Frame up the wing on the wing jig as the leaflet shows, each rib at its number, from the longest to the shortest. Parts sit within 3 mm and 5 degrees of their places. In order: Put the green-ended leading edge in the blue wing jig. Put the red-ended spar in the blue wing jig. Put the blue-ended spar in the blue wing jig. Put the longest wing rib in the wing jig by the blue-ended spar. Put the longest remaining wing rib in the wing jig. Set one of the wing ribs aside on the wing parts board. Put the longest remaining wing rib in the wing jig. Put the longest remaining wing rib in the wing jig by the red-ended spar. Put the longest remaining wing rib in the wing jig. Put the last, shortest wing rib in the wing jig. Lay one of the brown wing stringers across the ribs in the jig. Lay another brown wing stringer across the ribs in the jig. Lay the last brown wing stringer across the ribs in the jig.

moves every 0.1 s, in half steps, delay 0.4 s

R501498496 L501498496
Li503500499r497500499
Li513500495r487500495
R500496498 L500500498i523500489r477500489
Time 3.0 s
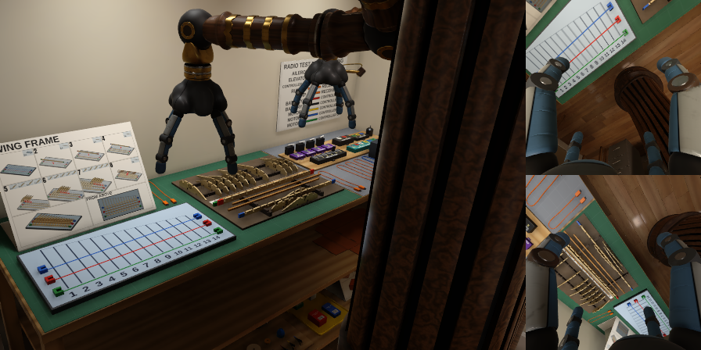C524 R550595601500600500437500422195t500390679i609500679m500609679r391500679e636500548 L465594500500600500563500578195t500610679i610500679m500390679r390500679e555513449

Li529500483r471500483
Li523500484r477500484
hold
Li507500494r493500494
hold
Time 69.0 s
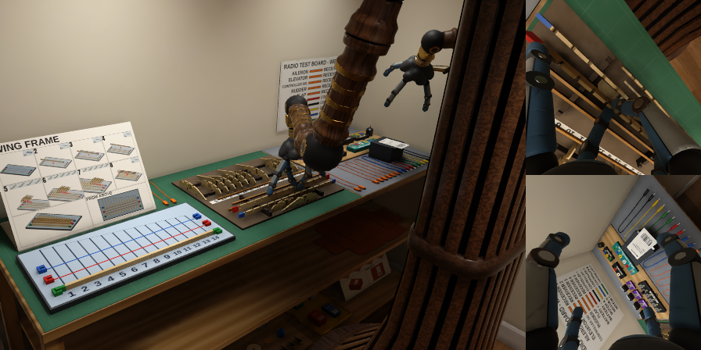C524 R649595712498577564425541448195t500390679i609500679m500609679r391500679e745512635 L538664621509599490566486426000t500509678i637500665m500490678r363500664e541597524

L407494414
L402500409501500504500
L402502409501500504500
L402500409501500504500
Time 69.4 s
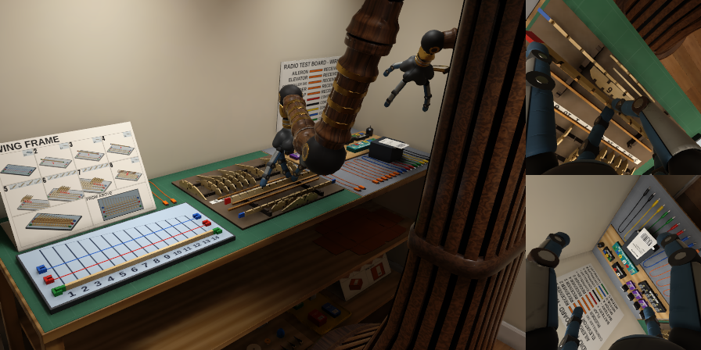C524 R649595712498577564425541448195t500390679i609500679m500609679r391500679e745512635 L527656612509599491566487426000t500509678i637500665m500490678r363500665e545599516

L402500409501498506500
L402500409503498505500
L402500409503500505500
L402500409501500506500
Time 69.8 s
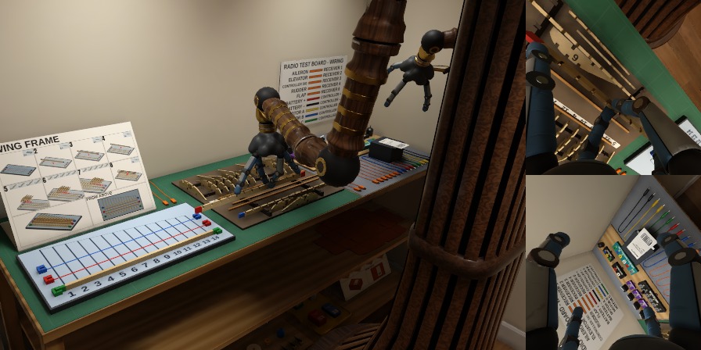C524 R649595712498577564425541448195t500390679i609500679m500609679r391500679e745512635 L506655593508599493566489426000t500509678i637500665m500490678r363500665e552601508

L402500409501500506500
L403500411503500505500
L403500411503498505500
L403500411
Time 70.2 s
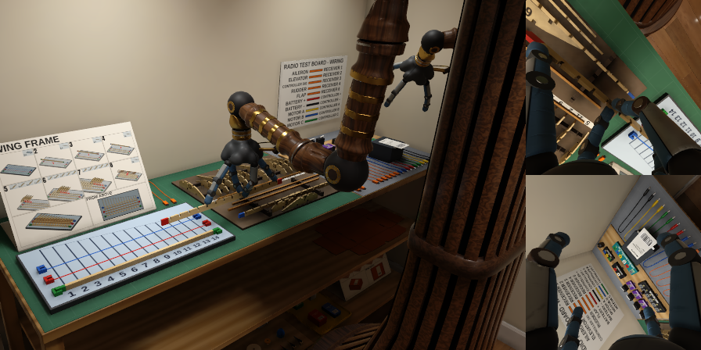C524 R649595712498577564425541448195t500390679i609500679m500609679r391500679e745512635 L485655574505600496567494426000t500509678i637500665m500490678r363500665e554602504

L403500411501500504500
L403500411501500504500
L404498410501498504500e446492485
L412504419501498504500e445490481
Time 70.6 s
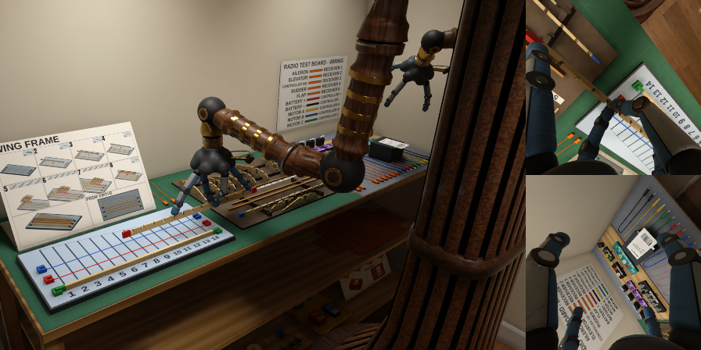C524 R649595712498577564425541448195t500390679i609500679m500609679r391500679e745512635 L463655554502600499568498426000t500509678i637500665m500490678r363500665e548601503

L424514427
L448526450
L474536475
L492534492
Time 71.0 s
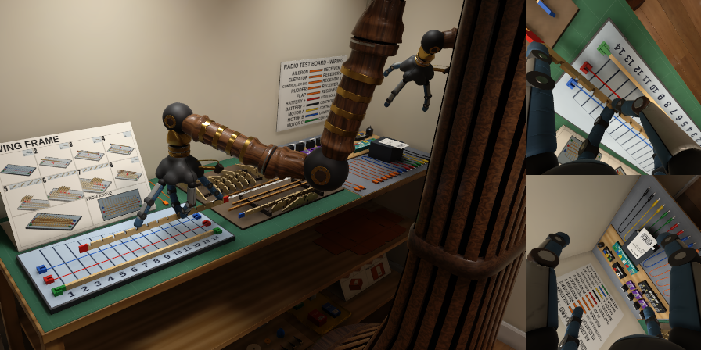C524 R649595712498577564425541448195t500390679i609500679m500609679r391500679e745512635 L442656536501600500568500427000t500509678i637500665m500490678r363500665e537600500

L497520497
L500510498
Li492500506m500542463r508500505
hold
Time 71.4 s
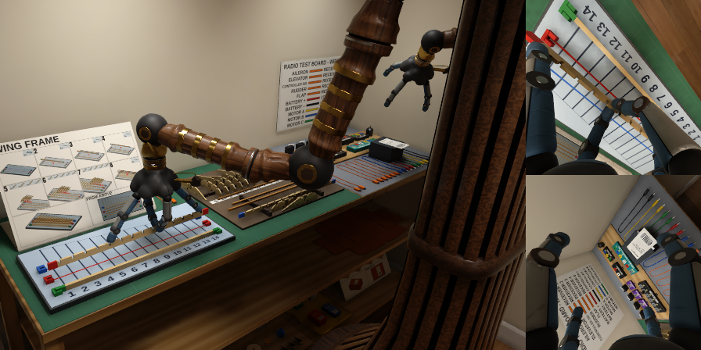C524 R649595712498577564425541448195t500390679i609500679m500609679r391500679e745512635 L432662527501600500568500427000t500509678i637500665m500490678r363500665e532598499

hold
L505502497502502500500
L508504498500504500500
L504506501492502493500
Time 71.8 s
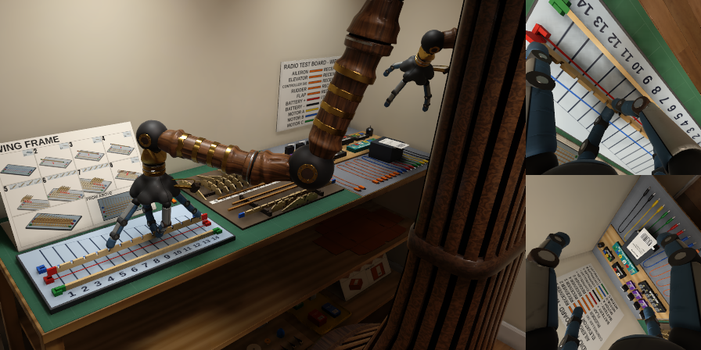C524 R649595712498577564425541448195t500390679i609500679m500609679r391500679e745512635 L432664527500600500568500427000t500509678i637500666m500490678r364500665e532598499

L498506502484500485500
L493508504482500483500
L493510506482502485500
L497506503490500490500
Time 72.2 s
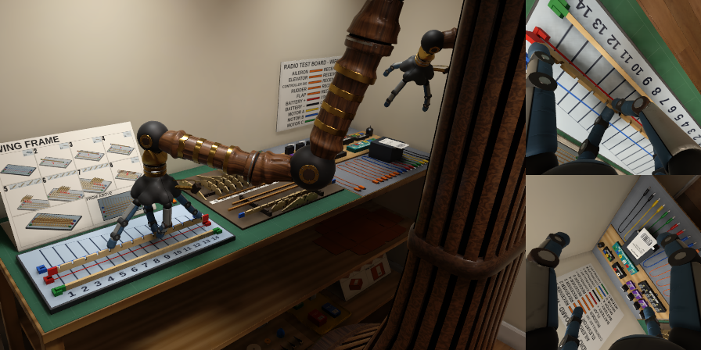C524 R649595712498577564425541448195t500390679i609500679m500609679r391500679e745512635 L433665527501600499567499426000t500509678i636500666m500491678r363500664e532598499

L498504500498500498500
L500504498503500503500
L500502498504500507500
L499502496
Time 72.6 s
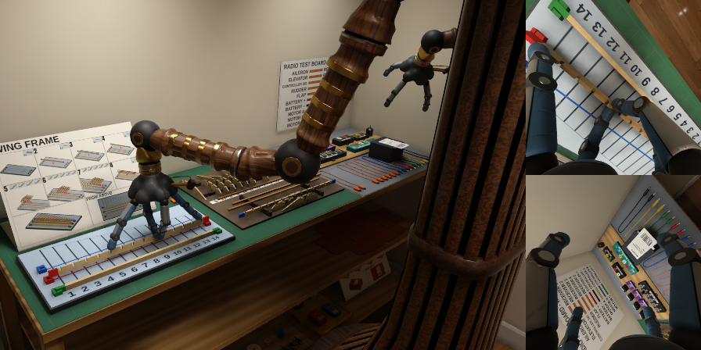C524 R649595712498577564425541448195t500390679i609500679m500609679r391500679e745512635 L432666528512598487565482426000t500509678i636500666m500491678r364500665e521595501

L498502492501500504500
L498502490
L498502490
L497502495
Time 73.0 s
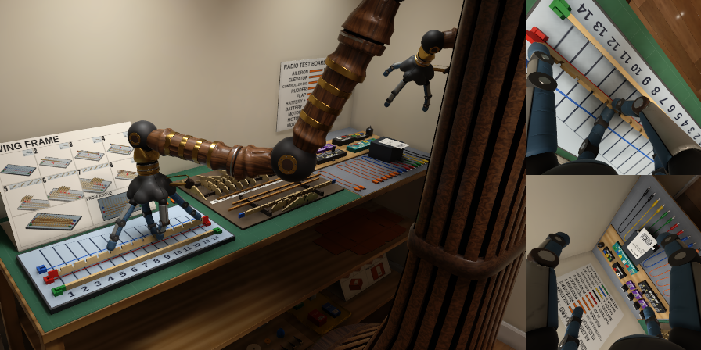C524 R649595712498577564425541448195t500390679i609500679m500609679r391500679e745512635 L432667528511599489566484426000t500509678i636500666m500491678r364500665e522595500

hold
L496502501501500504500
L496502501504500507500
L502504498508500510500
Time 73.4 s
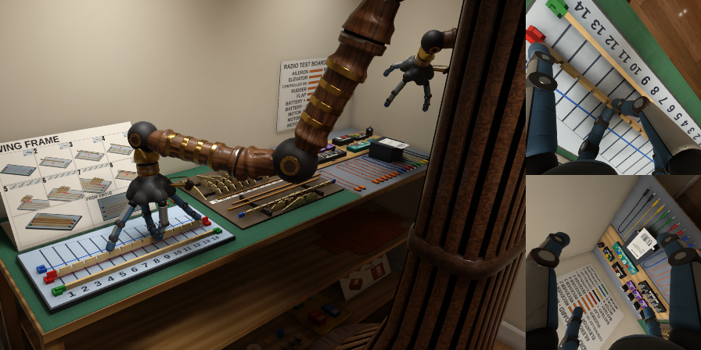C524 R649595712498577564425541448195t500390679i609500679m500609679r391500679e745512635 L432667527511599490566485426000t500509678i636500666m500490678r364500665e523595500

L503506495513500513500
L505510495513500513500
L507510494510500510500
L503506497506500507500
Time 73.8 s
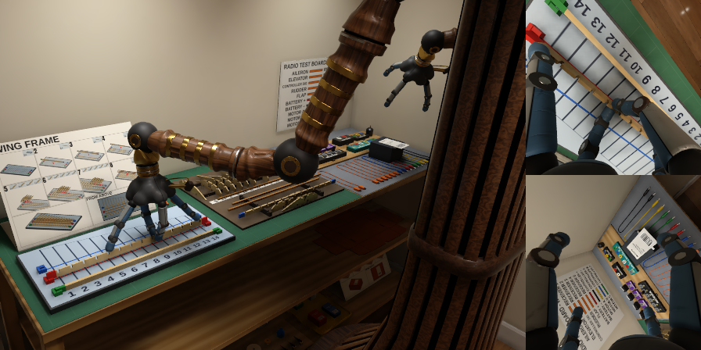C524 R649595712498577564425541448195t500390679i609500679m500609679r391500679e745512635 L432667527508599492566489426000t500509678i636500666m500491678r364500665e525596500

hold
L502502498
hold
Lt500478485i498500502m500534474r506500504
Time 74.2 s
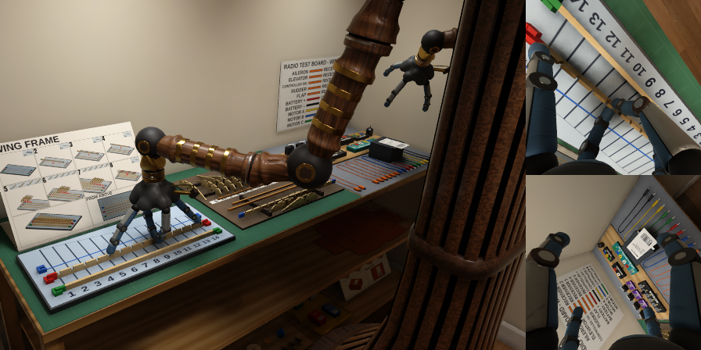C524 R649595712498577564425541448195t500390679i609500679m500609679r391500679e745512635 L432669527500600501567500425000t500509678i636500666m500490678r364500665e533598499

Lt500492496i498500501m500513493r502500501
Lt500501500i499500500m500499500r500500501
Lt500501500i498500501r499500500
Lt500502499i498500502m500499499r501500500
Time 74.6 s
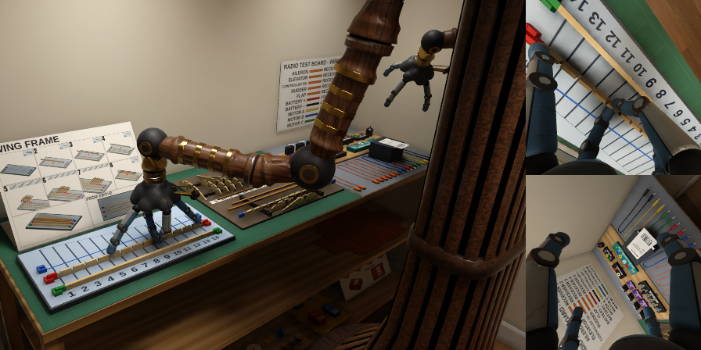C524 R649595712498577564425541448195t500390679i609500679m500609679r391500679e745512635 L432669527500600501567501425000t500509678i636500666m500490678r364500665e533599499

Lt500502499i500500501m500498499r499500499
Lt500503499i498500502m500497499r500500499
Lr501500501
Lt500501500
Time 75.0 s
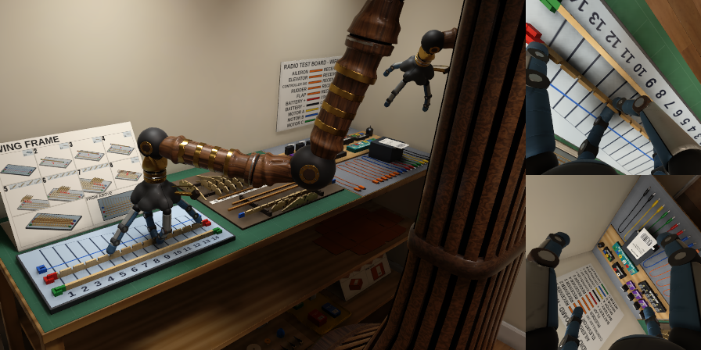C524 R649595712498577564425541448195t500390679i609500679m500609679r391500679e745512635 L432669527499600501567501425004t500512679i637500665m500488679r363500664e533599499

Lr502500502
L500498498
L500494498i498500502r503500502
L500490498
L502480498r501500500
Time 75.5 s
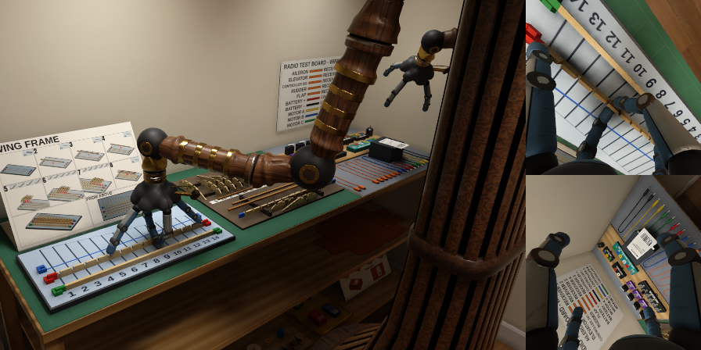C524 R649595712498577564425541448195t500390679i609500679m500609679r391500679e745512635 L432669527500600501567501425009t500514678i637500665m500485678r362500664e533599499

L502470500t500501501i505500496m500500501r495500497
L507454505i508500493m500499501r492500495
L519444512t500502501i509500493r493500495
L547454535i507500494r495500496
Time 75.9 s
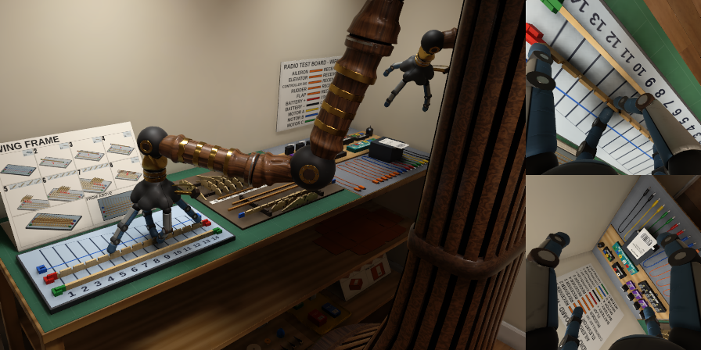C524 R649595712498577564425541448195t500390679i609500679m500609679r391500679e745512635 L432667527499600501567501425009t500514678i634500667m500485678r365500666e533599499

L576472559500500498500m500499500r497500497
L594486573497500497500i502500498
L602496580497500495500i502500499r496500496
L602502582497500495500r496500496
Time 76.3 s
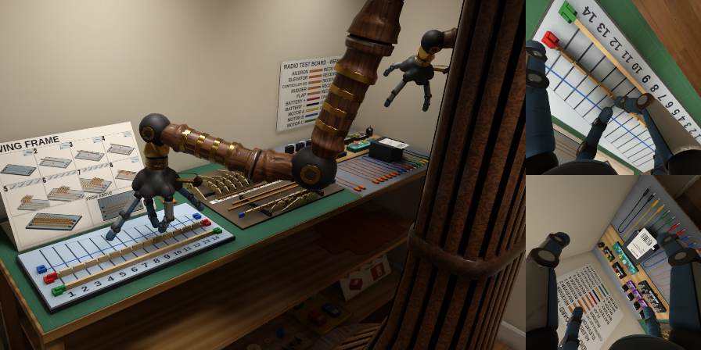C524 R649595712498577564425541448195t500390679i609500679m500609679r391500679e745512635 L435657529499600501567502426011t500516679i642500661m500485679r358500661e537599500

L599502578495500495500r495500496
L600502580497502495500
L602500580497502495500r497500497
L601500578496500493500i501500499
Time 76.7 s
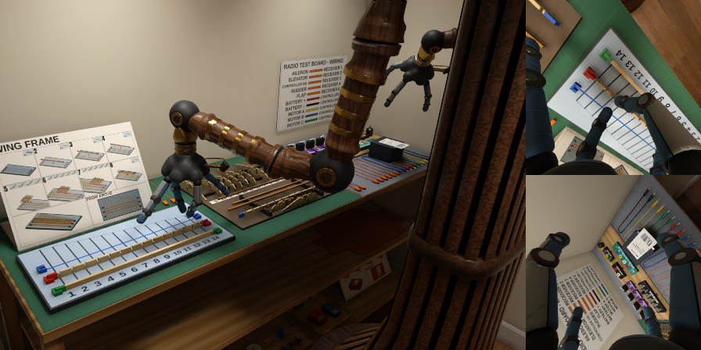C524 R649595712498577564425541448195t500390679i609500679m500609679r391500679e745512635 L456654546501600499567499426013t500516679i646500658m500484679r357500661e549602502

L600500580496500493500
L600500580497500495500
L602500580495500495500
L601500578496500493500i502500498
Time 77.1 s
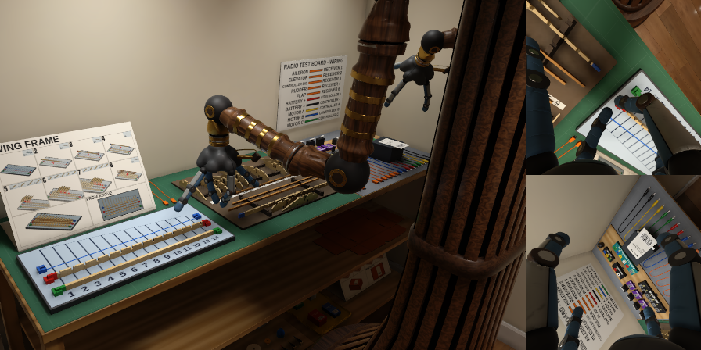C524 R649595712498577564425541448195t500390679i609500679m500609679r391500679e745512635 L479654564504600495566494426013t500516679i645500659m500484679r354500657e556602503

L599500578497500495500
L600500580497500495500
L600498580499500494500
L597498579499500494500e455490537
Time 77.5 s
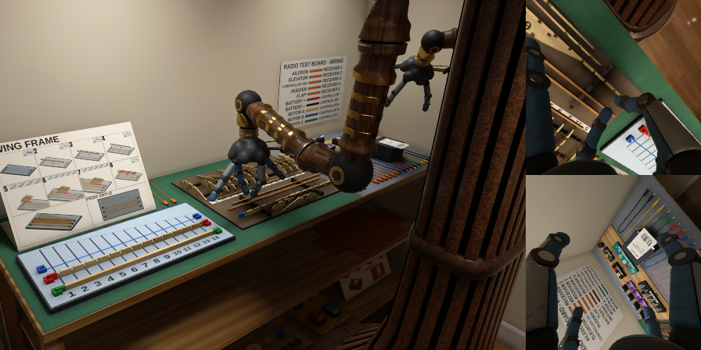C524 R649595712498577564425541448195t500390679i609500679m500609679r391500679e745512635 L501654582507599490567488426013t500516679i644500659m500484679r354500657e556602506

L595500577e452488541
L584506567
L572512556
L545522537
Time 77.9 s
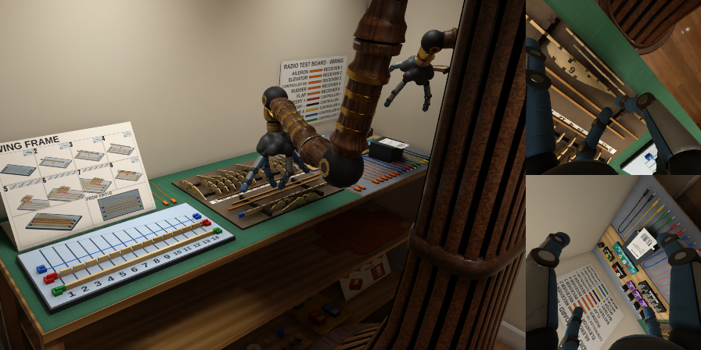C524 R649595712498577564425541448195t500390679i609500679m500609679r391500679e745512635 L524654600510599487566484427013t500516679i644500659m500484679r354500657e549600513

L522530518
L507524505
L500514500
L498506498
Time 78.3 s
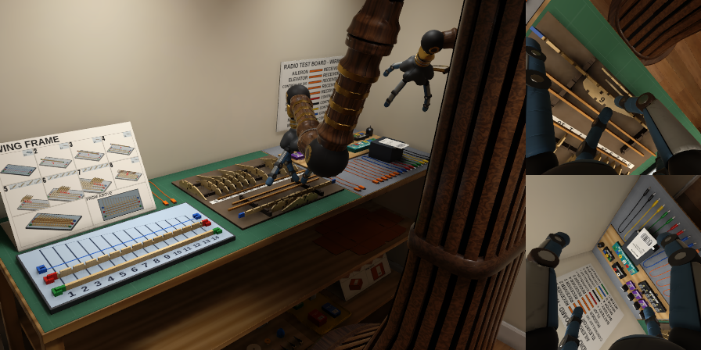C524 R649595712498577564425541448195t500390679i609500679m500609679r391500679e745512635 L541656614510599486566483427013t500516679i644500659m500484679r354500657e543598521

hold
hold
L498512498
L498526498
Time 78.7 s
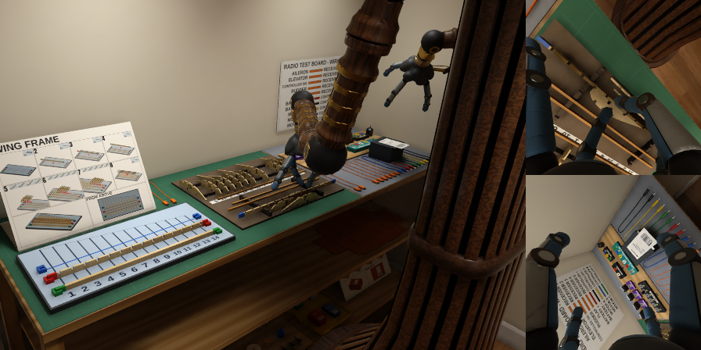C524 R649595712498577564425541448195t500390679i609500679m500609679r391500679e745512635 L543661616511599487566483427013t500516679i644500659m500484679r354500657e543598521

L498526498
L500520498
L500514498
L499508496
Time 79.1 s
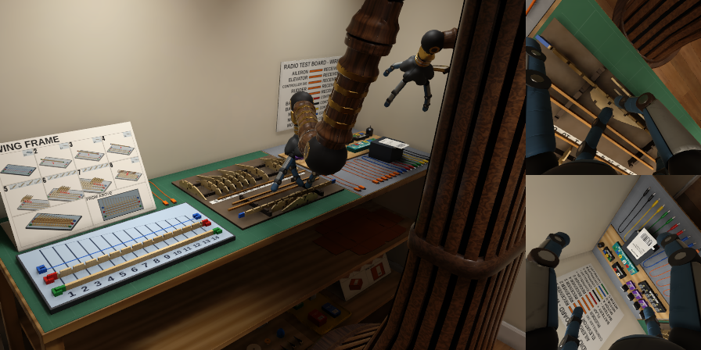C524 R649595712498577564425541448195t500390679i609500679m500609679r391500679e745512635 L543664616511599487566483427013t500516679i644500659m500484679r354500657e543598521

L499504496
hold
hold
hold
